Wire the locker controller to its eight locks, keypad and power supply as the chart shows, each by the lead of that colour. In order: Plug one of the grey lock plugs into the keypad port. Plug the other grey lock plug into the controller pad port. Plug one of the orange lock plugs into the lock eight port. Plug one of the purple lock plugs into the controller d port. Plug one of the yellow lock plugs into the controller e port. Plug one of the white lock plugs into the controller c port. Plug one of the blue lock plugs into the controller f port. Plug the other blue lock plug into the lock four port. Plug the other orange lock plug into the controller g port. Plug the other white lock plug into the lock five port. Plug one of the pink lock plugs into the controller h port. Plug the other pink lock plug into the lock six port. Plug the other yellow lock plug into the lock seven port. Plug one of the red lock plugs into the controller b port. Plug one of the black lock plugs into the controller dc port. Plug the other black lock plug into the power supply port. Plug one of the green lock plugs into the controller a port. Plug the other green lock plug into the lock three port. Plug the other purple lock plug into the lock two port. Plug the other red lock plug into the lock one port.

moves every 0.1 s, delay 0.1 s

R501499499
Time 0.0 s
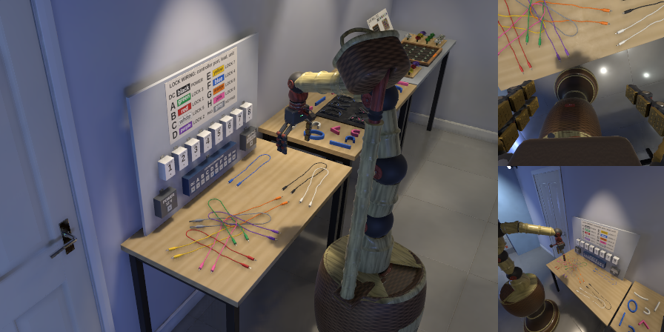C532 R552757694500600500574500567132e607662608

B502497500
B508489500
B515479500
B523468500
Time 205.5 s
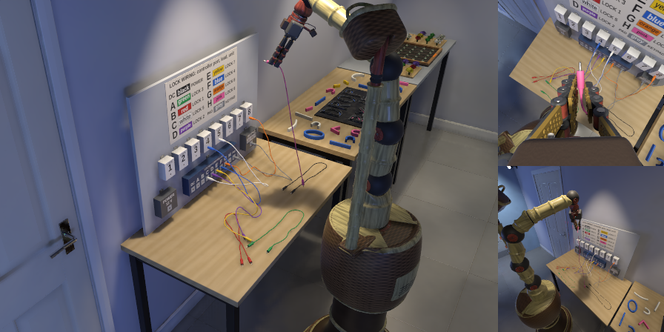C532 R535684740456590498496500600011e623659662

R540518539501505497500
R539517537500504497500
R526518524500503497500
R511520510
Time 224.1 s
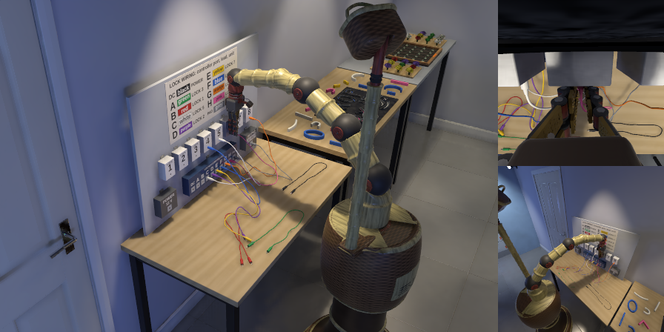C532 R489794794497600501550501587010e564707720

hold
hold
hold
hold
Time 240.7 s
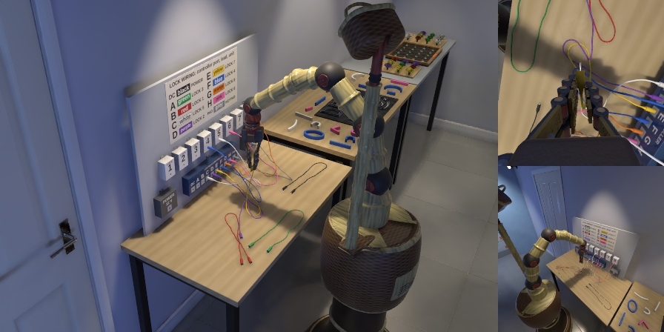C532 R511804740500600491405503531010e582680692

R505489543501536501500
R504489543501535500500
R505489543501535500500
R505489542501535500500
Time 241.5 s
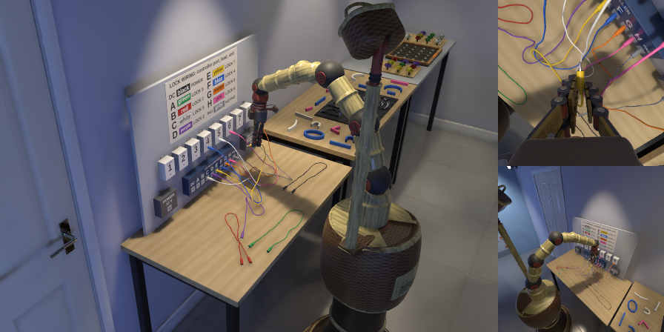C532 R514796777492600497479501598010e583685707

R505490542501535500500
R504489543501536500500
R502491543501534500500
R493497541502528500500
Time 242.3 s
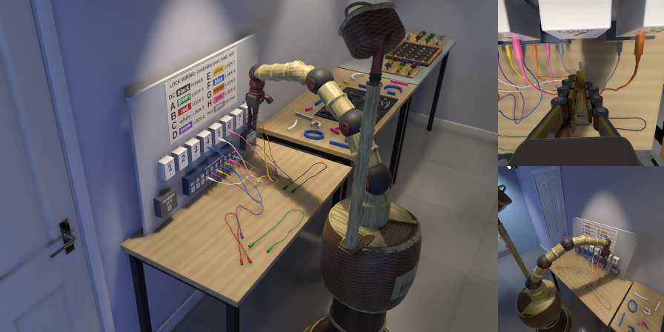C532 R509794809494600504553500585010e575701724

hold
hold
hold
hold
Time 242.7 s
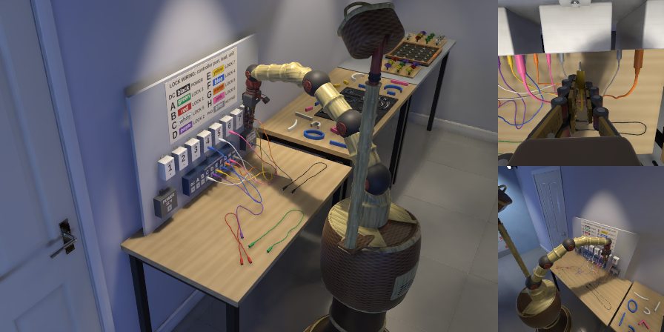C532 R507794809493600505552499585010e575701724

hold
R500499500
hold
R500498499
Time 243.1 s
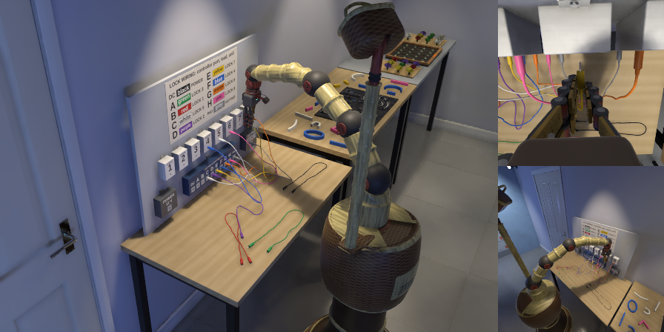C532 R506794810493600505552499585010e574701724

hold
hold
hold
R498499501
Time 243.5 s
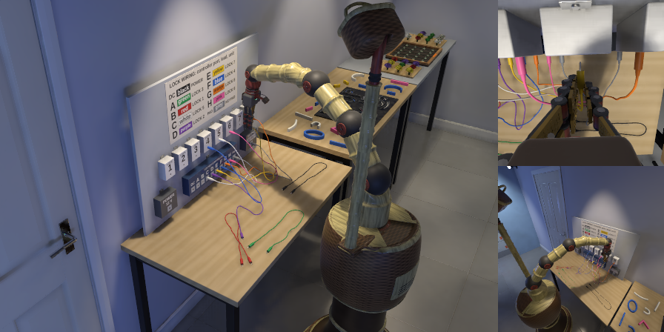C532 R506794810493600505552499585010e574702724

R495499503500499501500
R493499504
R494498504
R495498503
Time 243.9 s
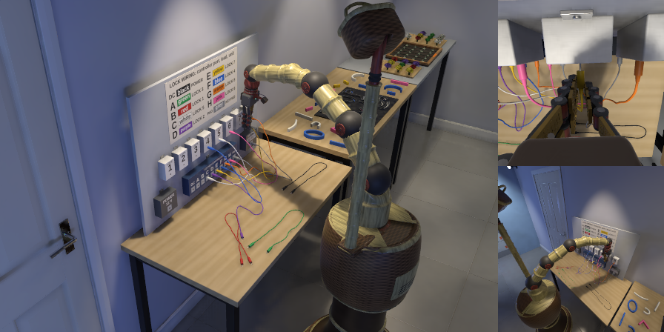C532 R503794812492600505552500586010e572705726

R496498503
R494498504
R491497506
R491497506
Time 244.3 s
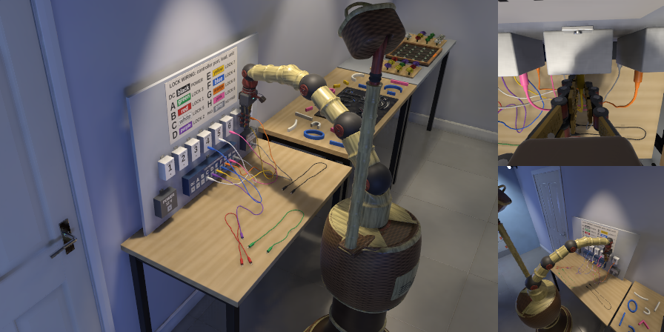C532 R501794813493600504551500586010e570708728

R490497506
R492497505
R494497504
R496498503
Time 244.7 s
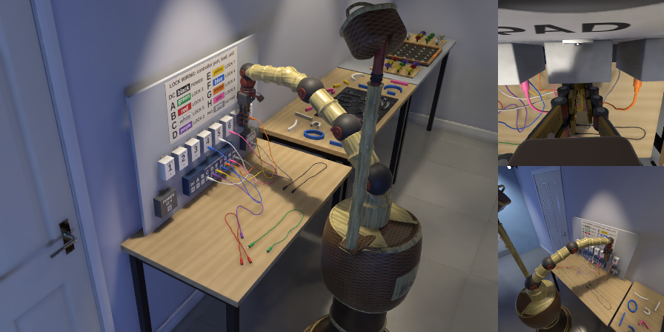C532 R501794813494600503551500586010e569711730

R499498501
hold
hold
R499498501501501501515
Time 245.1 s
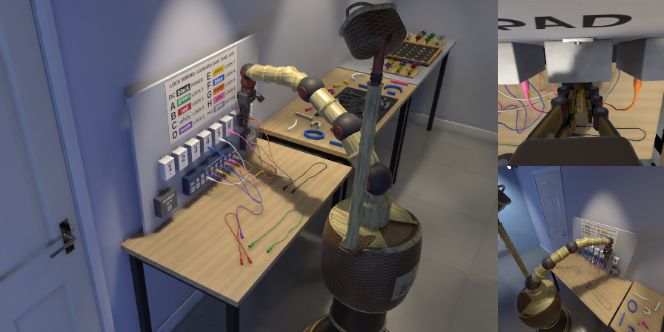C532 R501794813493600504551500586010e570709729

hold
hold
hold
R499498501501500501500
hold
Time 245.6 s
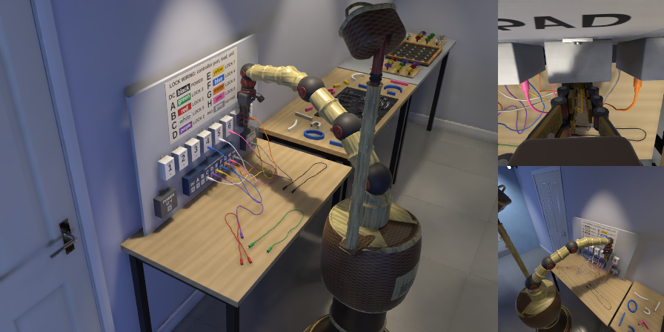C532 R500794814493600504552500586015e570709729

hold
hold
R504494497
R511486493
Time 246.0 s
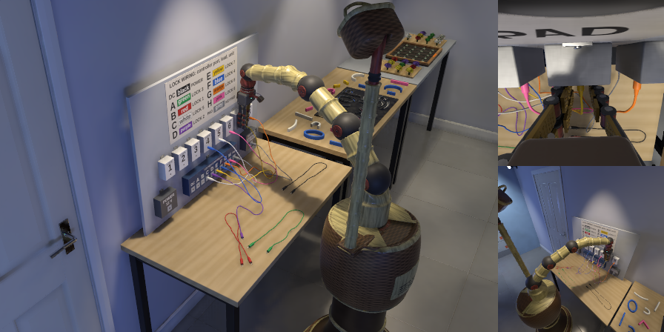C532 R500794814492600505552500586026e571708728

R521475486
R531473472500496500500
R534480459500491500500
R524491447500484500500
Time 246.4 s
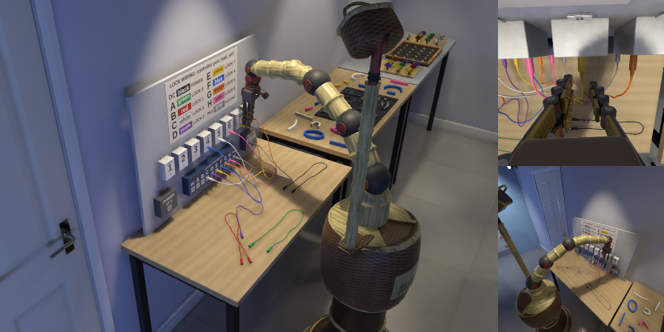C532 R509786805492600505548500588025e580692717

R509499442500478500500
R499504439499474499500
R496505438499473499500
R498503438499472499500
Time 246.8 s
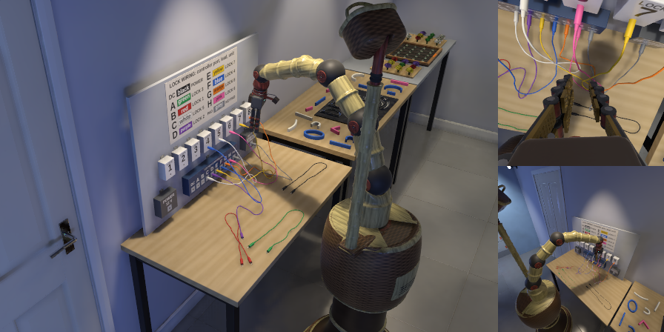C532 R513786781490599503518499598025e586681702

R499502437499472500500
R499502438499473500500
R499503438499473500500
R498504438499473500500
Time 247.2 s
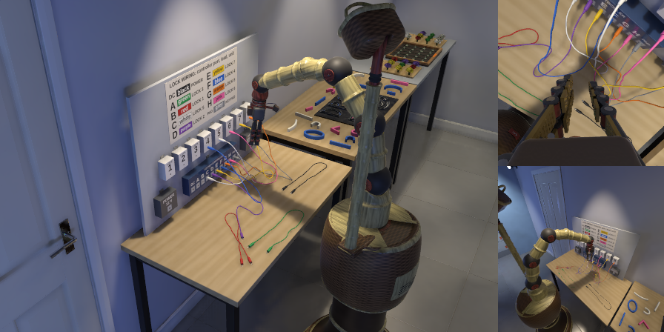C532 R512788752490600499474499596025e590674689

R498504438499473500500
R499505439499473500500
R499508440498473500500
R499513441498473500500
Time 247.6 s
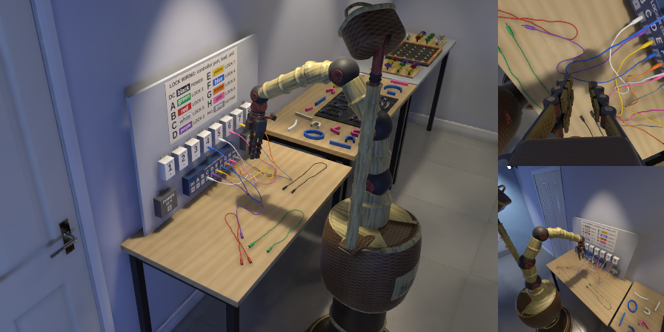C532 R511790729492600496443499582025e593671679

R498518442499474500500
R498520442499475500500
R499522442499475500500
R499523443499475500500
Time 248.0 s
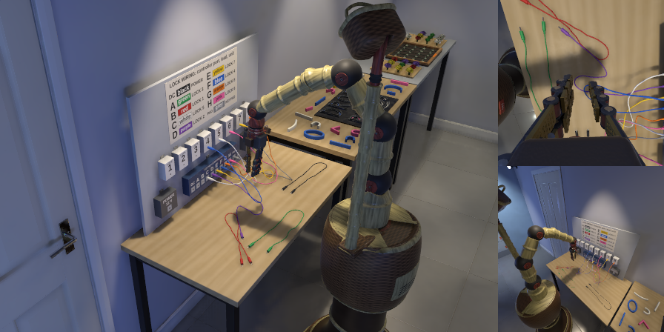C532 R510799705495600492417500555025e592671672

R499522444499475500500
R498522443499475500500
R499523443498475501500
R499523443498475501500
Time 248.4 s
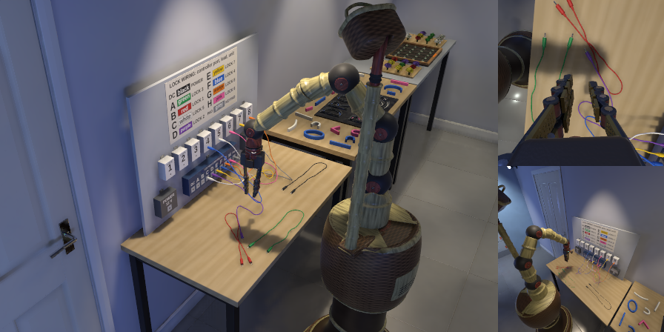C532 R509809681498600491402500521025e588673665

R499522443499475500500
R498522443499475500500
R498522445499476500500
R498519452498479501500
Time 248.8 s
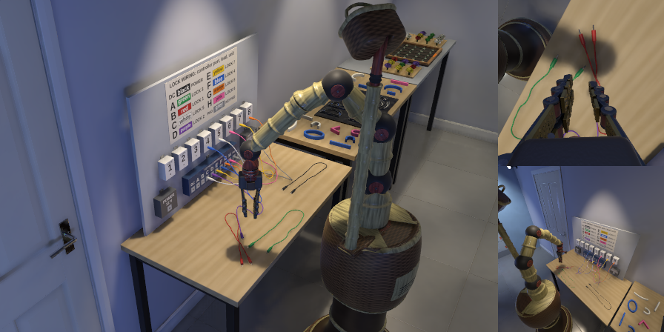C532 R508820654503600491402501481025e581677657

R500515462498483501500
R501508479499490501500
R500501492
hold
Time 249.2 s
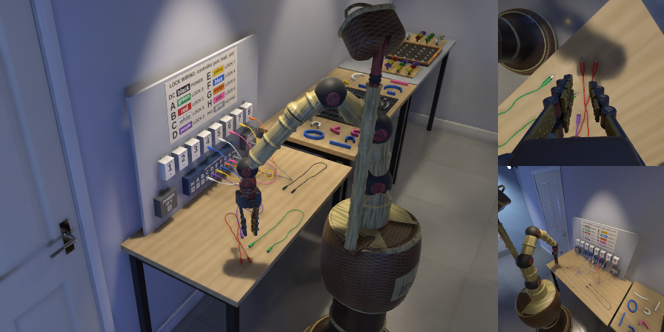C532 R508825644504600491406500465025e577679653

hold
R501499500
hold
hold
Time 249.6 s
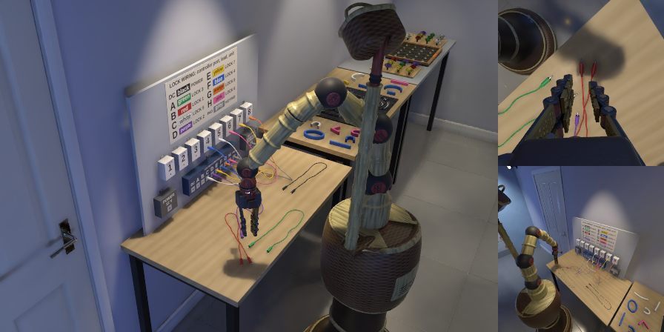C532 R507825644503599490406500465025e577679653

R502498499
hold
hold
hold
R501515501
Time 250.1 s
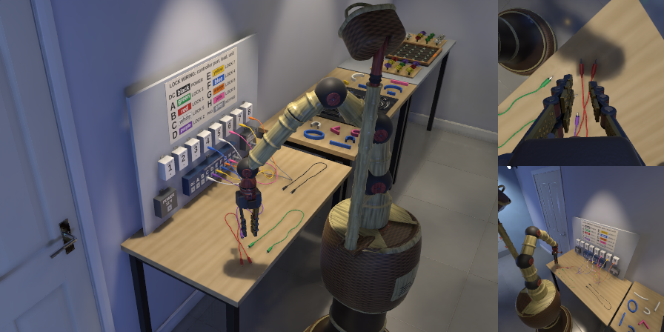C532 R508825644503599490406500465025e577679653

R500532501
R500546500
R499548500500501500500
R502547500
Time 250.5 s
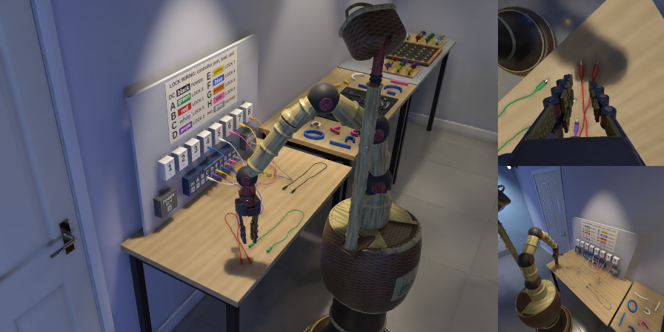C532 R507839644504599490406500466025e566688653

R502542500
R502529500
R501516501
R501508500
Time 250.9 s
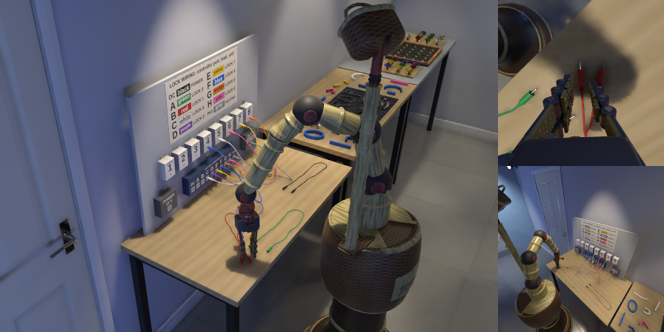C532 R507855644504599490406501466025e558696653

R502506500
hold
R501500500
hold
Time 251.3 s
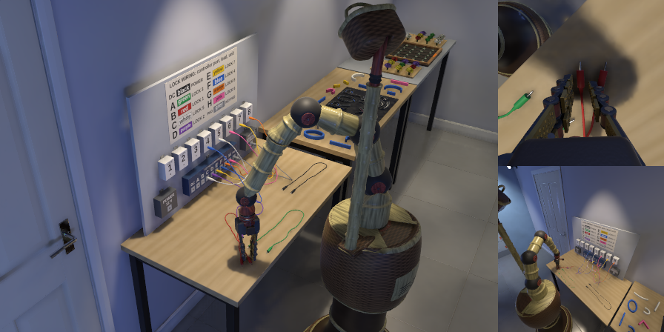C532 R507857644504599490406500466026e557698652

hold
R501500500499500501474
hold
hold
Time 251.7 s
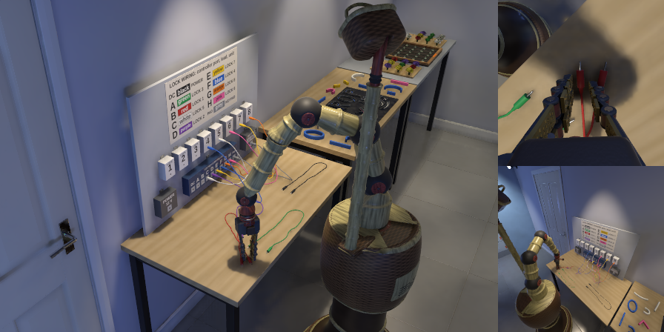C532 R507857644503599490406500466026e558697653

R501501500500500500500
hold
hold
hold
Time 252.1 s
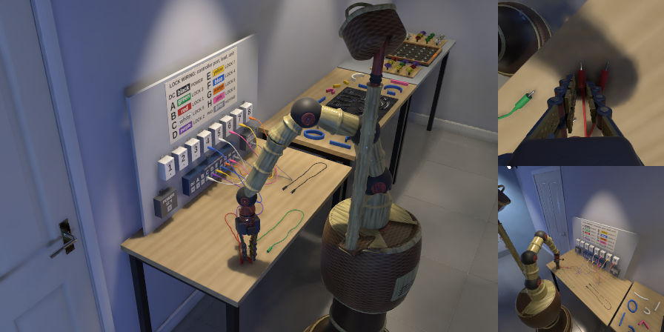C532 R507857644504599490406501467011e557698653

hold
hold
hold
hold
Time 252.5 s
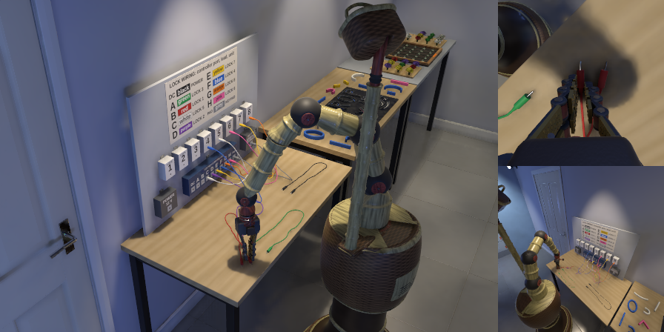C532 R507857644504599490406501467010e557698653

hold
R499480505499503501500
R496461512499508501500
R494445520500514500500
R494443527500520500500
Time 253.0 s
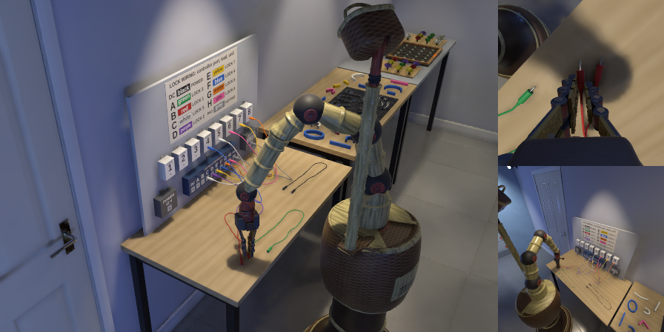C532 R506848647502599489403499474010e565690656

R491450536500527500500
R490463544499533500500
R490479549500536500500
R490489550500538501500
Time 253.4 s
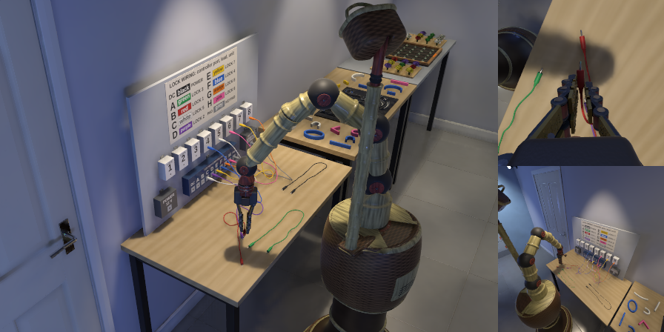C532 R502830663497599488401498515010e573682664

R491496550501538502500
R491496550501538502500
R492495550502538501500
R492495551502538501500
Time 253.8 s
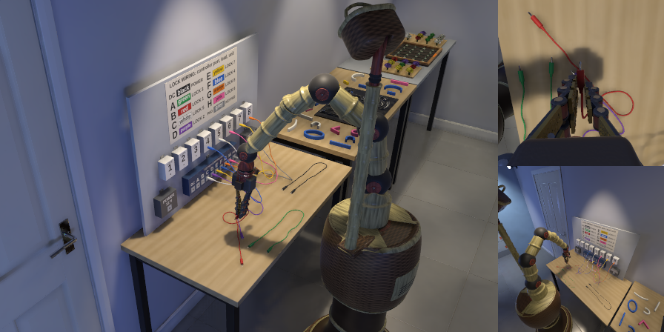C532 R497828684489599492424497564010e574682671

R492496551502538502500
R492497551502538502500
R491496551502538501500
R491496550502537501500
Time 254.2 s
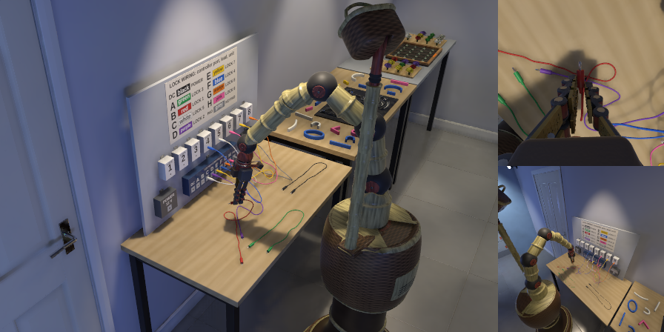C532 R493827705485599500469495595010e572684679

R487496549503537501500
R482497548503538501500
R470498544502537500500
R460502539502534500500
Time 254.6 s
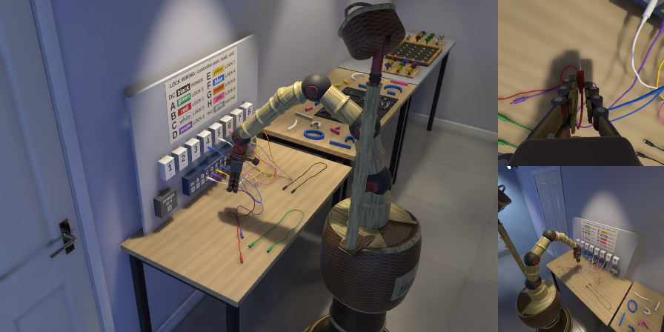C532 R486826726488599510522493597010e565690686

R457514533502525500500
R462524526502514501500
R471520519502506501500
R479509513
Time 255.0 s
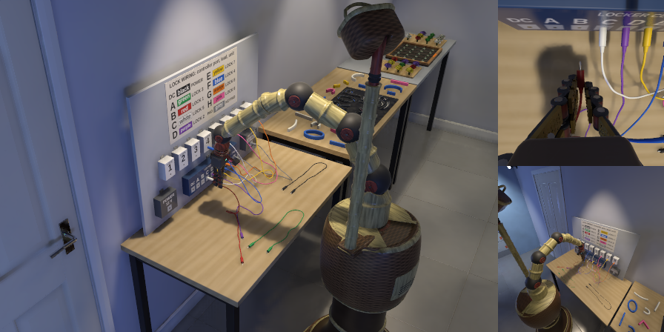C532 R469834739493599514551491586010e551704692

R490501506
R498499502
hold
hold
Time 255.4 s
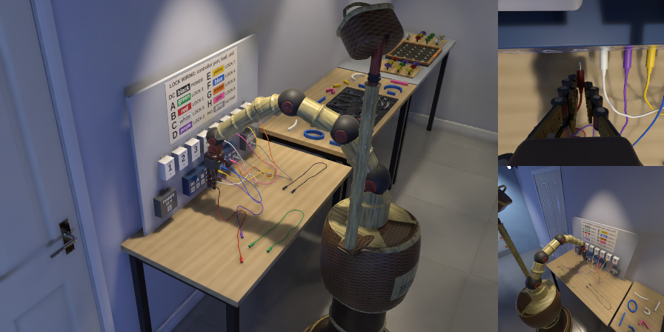C532 R465835741492598515552491585010e549707693

hold
R500499500
R497499501
R493499503500499501500
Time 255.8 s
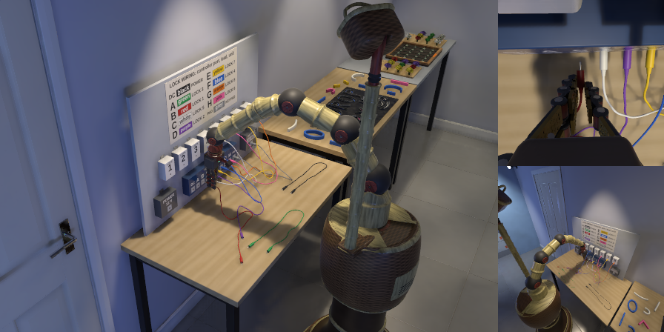C532 R464835741492599515551491585010e549707693

R492499505
R494498505
R496497504
R495495504
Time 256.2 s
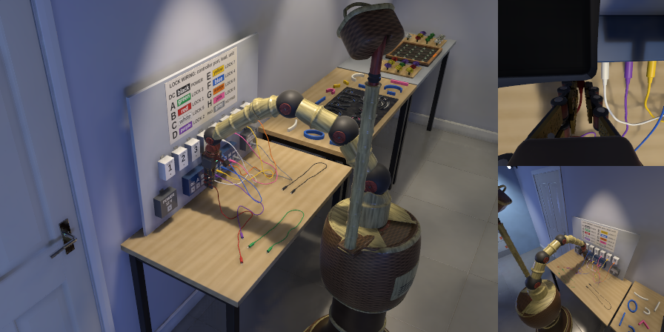C532 R461836743492599515551491586010e547710694

R492496505
R491495506500500501500
R490495506
R488495508
